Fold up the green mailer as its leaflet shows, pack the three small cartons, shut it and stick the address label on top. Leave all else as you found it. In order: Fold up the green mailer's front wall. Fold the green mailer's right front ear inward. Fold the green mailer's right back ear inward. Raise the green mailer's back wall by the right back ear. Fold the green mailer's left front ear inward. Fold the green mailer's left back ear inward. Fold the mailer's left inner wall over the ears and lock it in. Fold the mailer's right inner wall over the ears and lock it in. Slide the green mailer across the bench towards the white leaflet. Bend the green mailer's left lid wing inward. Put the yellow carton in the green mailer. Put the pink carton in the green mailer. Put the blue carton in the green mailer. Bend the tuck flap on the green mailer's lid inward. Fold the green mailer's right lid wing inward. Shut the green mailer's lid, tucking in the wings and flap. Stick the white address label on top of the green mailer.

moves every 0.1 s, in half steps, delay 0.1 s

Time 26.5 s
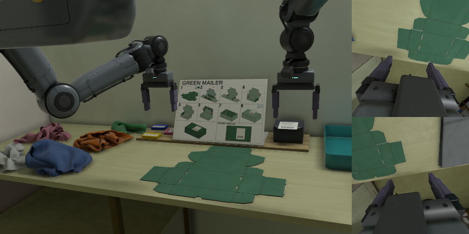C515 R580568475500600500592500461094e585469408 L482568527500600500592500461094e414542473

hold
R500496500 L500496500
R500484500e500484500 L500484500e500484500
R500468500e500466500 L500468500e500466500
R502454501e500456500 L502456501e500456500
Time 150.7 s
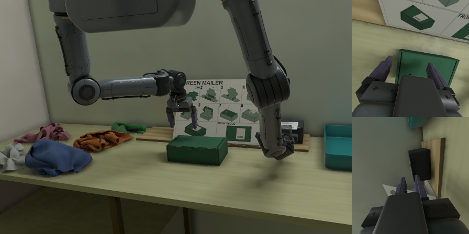C515 R604608565539503592499600497025e556541459 L501602583510597524592500462094e418544525

R505504519
R510506539
R513504547500502500500
R513502536
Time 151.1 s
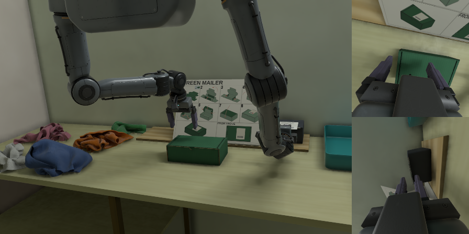C515 R605609570539503592499600497025e556541464 L501602583510597524592500462094e418544525

R512502529
R511502524
hold
hold
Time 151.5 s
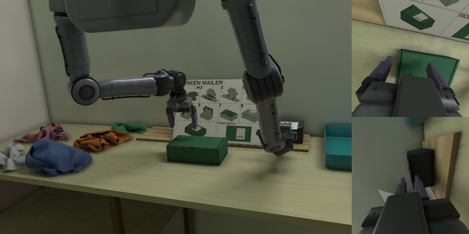C515 R608609576540503592499600497025e557541473 L501602583510597524592500462094e418544525

R499502497
hold
hold
hold
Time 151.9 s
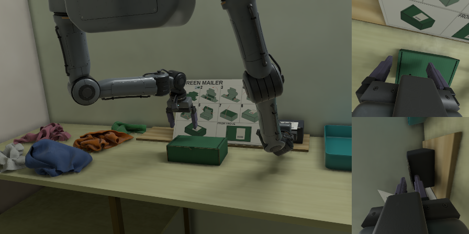C515 R608609576539504592499600497025e557541473 L501602583510597524592500462094e418544525

hold
R497500501
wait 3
R500500500500500500476
hold
hold
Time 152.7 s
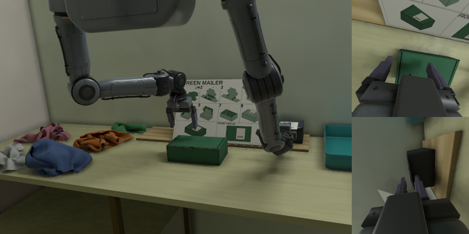C515 R608609576539504592499600497025e557541473 L501602583510597524592500462094e418544525

hold
hold
hold
hold
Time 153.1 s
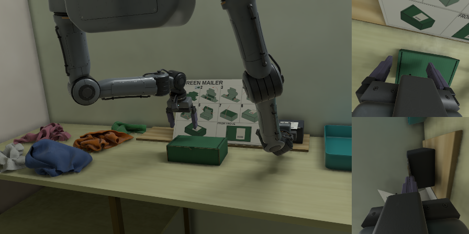C515 R607609576539504592499600497000e557541473 L501602583510597524592500462094e418544525

hold
R499496497
R497492492
R495490487
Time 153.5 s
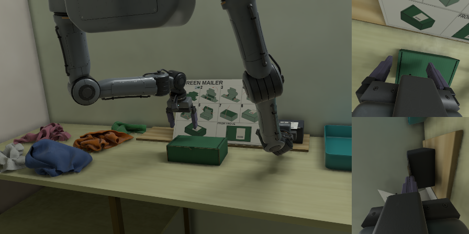C515 R607608576540503592499600497000e557541473 L501602583510597524592500462094e418544525

R493484482
R493478480
R489470474
R483464463e512490429
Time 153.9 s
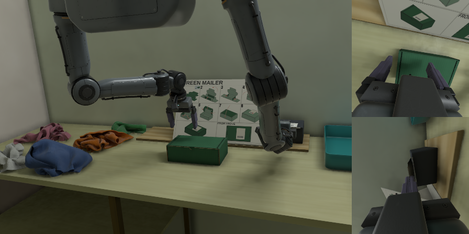C515 R606605573540504592499600496000e557541464 L501602583510597524592500462094e418544525

R478468445
R472474432
R464482420
R458490413
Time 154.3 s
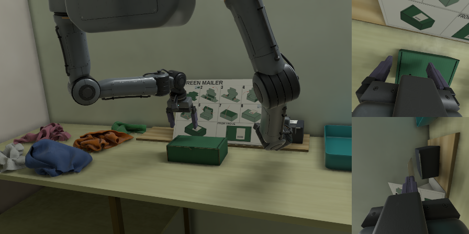C515 R601598561540504592499600496000e558538447 L501602583510597524592500462094e418544525

R447494419
R432496435e476484444
R414498466502498501500
R404502496
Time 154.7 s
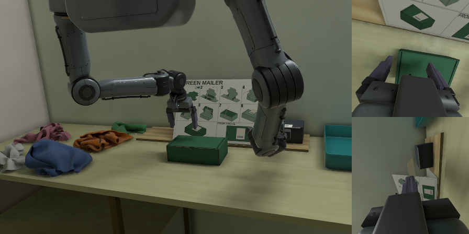C515 R589596544539504592499600496000e554534431 L501602583510597524592500462094e418544525

R399504514
R398504520
R401502519
R401504519500498500500e455512518
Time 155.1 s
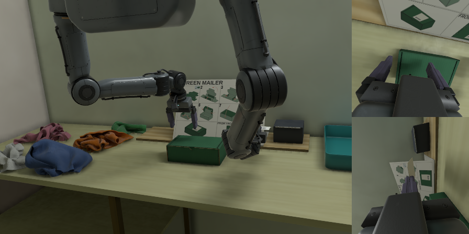C515 R567597545539504592498600497000e543536430 L501602583510597524592500462094e418544525

R399504518e457510521
R401504519
R401504519
R398504520500498500500
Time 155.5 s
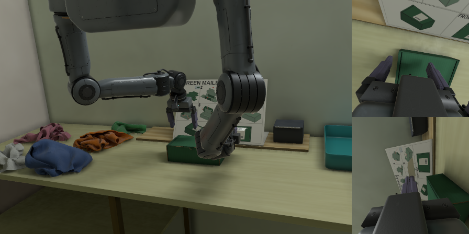C515 R545598549538504592498600497000e532538434 L501602583510597524592500462094e418544525

R401504519
R405506519
R417514517497498501500
R435520516495498502500
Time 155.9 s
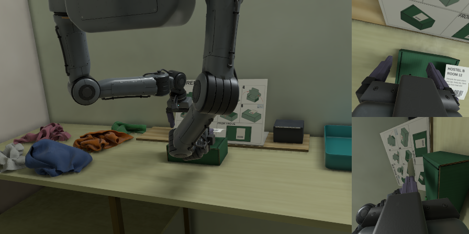C515 R523599554538504593498600497000e518539441 L501602583510597524592500462094e418544525

R465526511495500502500
R490528509493500501500
R500518504495500502500
R502506501
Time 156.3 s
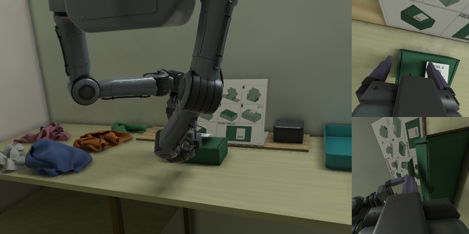C515 R514604556537508593497600493000e512539447 L501602583510597524592500462094e418544525

hold
hold
R501506498497500501500 L524500489499500502460
R499512497495500502500 L549498477497500501460
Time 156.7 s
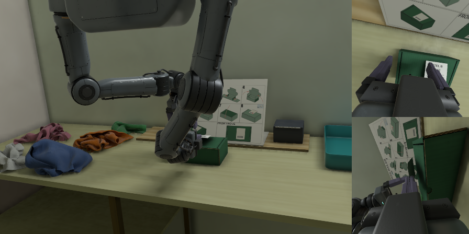C515 R514605557537509592496600492000e512539447 L501602583510597524592500462094e418544525

R501514498495500502500e507504505 L570496467496498500460
R498516499495500502500 L577500461495498502500
R498514499495500502500 L568512468495498502460
R499514497495500502500 L547526476497498503463
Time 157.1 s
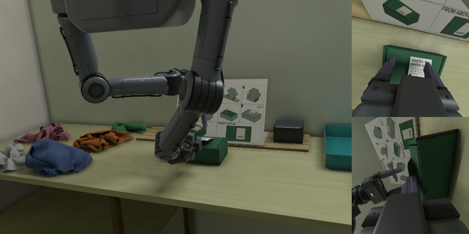C515 R514607556537512592495599489000e512540448 L513602578509597521593500463078e428543529

L523534486
L508536497
L500532500
L498524499
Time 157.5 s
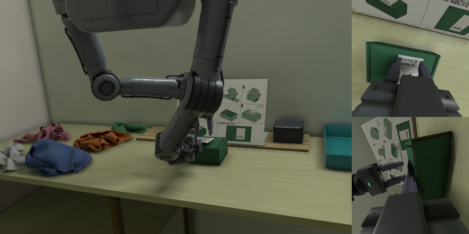C515 R514610556537515592494599486000e512540448 L521609573507598520593501464040e436542528

L498518499
L498512499
L500510500
L500512500
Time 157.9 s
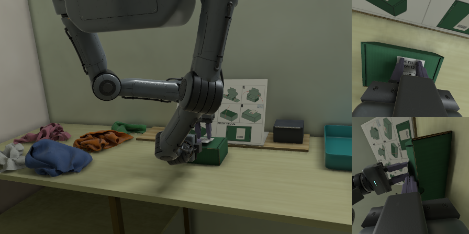C515 R514610556537515592494599486000e512540448 L521612573507598520593501464034e436542527

R498500499 L500510500
hold
hold
R499500497500500500510
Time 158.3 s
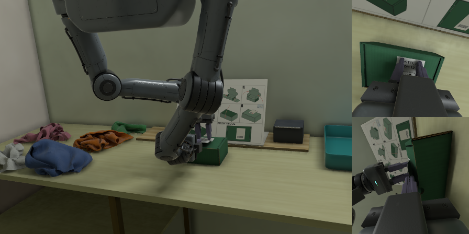C515 R514610556537515592494599486000e512540448 L521613573507598519593500463034e437542527

hold
hold
hold
hold
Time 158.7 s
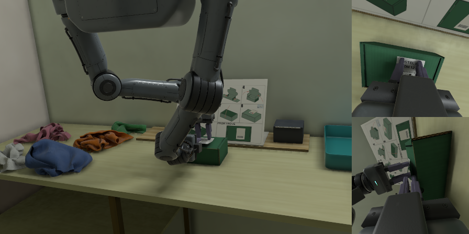C515 R514610556537515592494599486011e512540448 L521613573507598519593500463034e437542527

hold
hold
R498500495
R497498488
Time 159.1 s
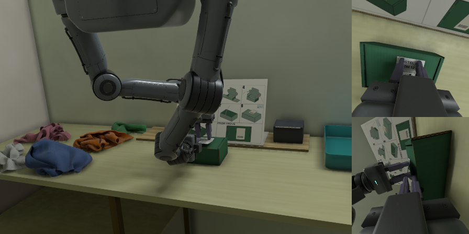C515 R513610556537515592494599486011e512540448 L521613573507598519593500463034e437542527

R493498480
R492500477
R491498475
R491496470
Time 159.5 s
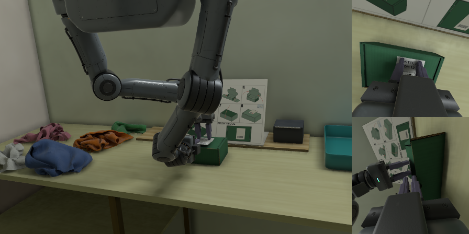C515 R512610551537516592494599486011e511539446 L521613573507598519593500463034e437542527

R491492455
R494486441498500499500
R516482435494498498500
R542482435491498496500
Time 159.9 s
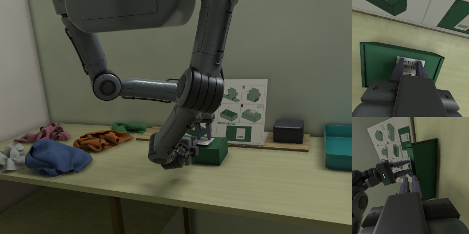C515 R510607541537517592494599484011e511536437 L521613573507598519593500463034e437542527

R567482444488498493500 L500508500500500500500
R582484454486496492500e579480440 L500506500
R591484458484496491500e585476447 L499498497
R589484459484498491500e579472451 L497490492503500499500
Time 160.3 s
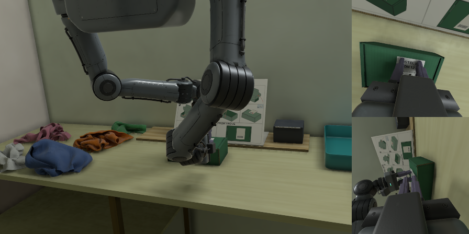C515 R526603529535524590500597474011e525532422 L521613573507598519593500463034e437542527

R571488465487498495500e562472461 L489488476512500497500
R557490474489498495500 L482494460520500493500
R530494485 L485504468518500493500
L493510486510500496500
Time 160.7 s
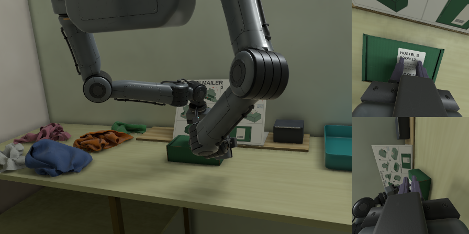C515 R541601522535531588505594465011e539526413 L519611567511595529593501463034e429543528

L498510499505500498500
R501500503 L500510500
L499498497
L498490490500500500500
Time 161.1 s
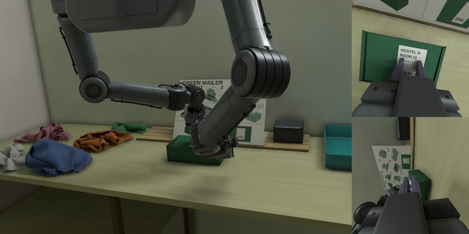C515 R541601522535531588505594465011e540525413 L518612566513594532593500463034e427543529

L490488472508500497500
L482494455516500494500
L484506465512500497500
L494512484
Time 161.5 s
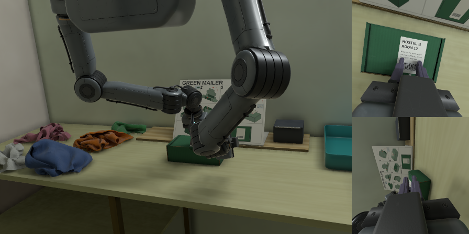C515 R541601522535531588505594465011e540525413 L516611559515591539593500463034e423543532

L501512498
L501510498
hold
L500508500
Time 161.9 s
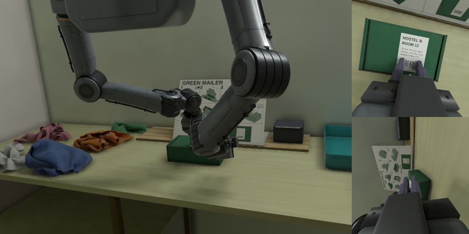C515 R541601522535531588505594465011e540525413 L516613559515591540593500463034e422542532

hold
L498508499500500500500
hold
R501498498500500500540 L498504499500500500540
R502494494500500500540 L498488499502500501540
R505488489500500500540 L496468498503500499540
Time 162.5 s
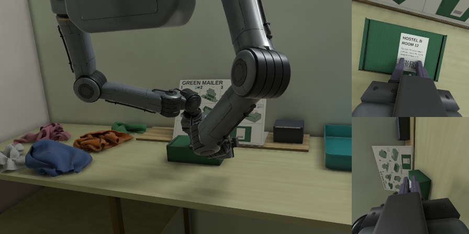C515 R541600522535531588505594465011e540525413 L515612559515590540593500463034e422543532

R507480483500500500540 L481450505506500496540
R508476482500500500540 L458444508510500498540
R504480484500500500540 L430454512510500498537
R505484489500500500540 L412464517510500496500
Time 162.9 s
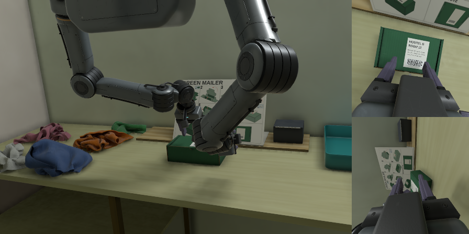C515 R542596518535531588504594465051e542522409 L509602559518588545593500463079e417540541

R501492492500500500537 L405470521510500496500
R501498498 L409474520510500498500e445454568
L423478518510500498500e464456561
L440482514508500497500e477466538
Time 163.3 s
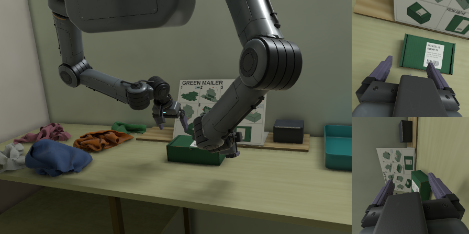C515 R543595517535531588505594465094e543520407 L489595563520584551593500463094e403532556

L467492506504500500500
hold
hold
L502500501
